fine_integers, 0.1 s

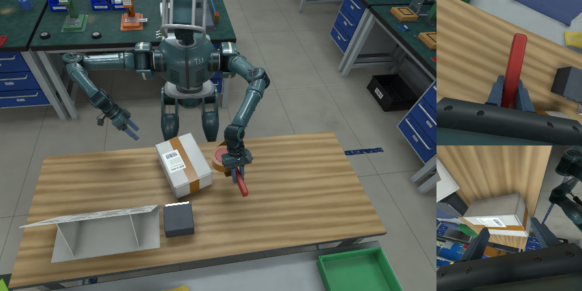R 425 -243 190, 21 58 -78, -92 -14 -36, 80. L 694 195 189, 44 11 -89, 23 -97 0, 22. Base. Camera 1271 9 1167, -61 10 -79, 9 99 5
42536,-24343,18974,-19774,15153,2601,8004,69438,19476,18853,-29786,-3509,-7185,2179,0,0,0

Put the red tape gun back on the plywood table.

42437,-24344,19023,-19774,15143,2596,8004,69277,19445,19030,-29849,-3526,-7060,0,5142,0,0
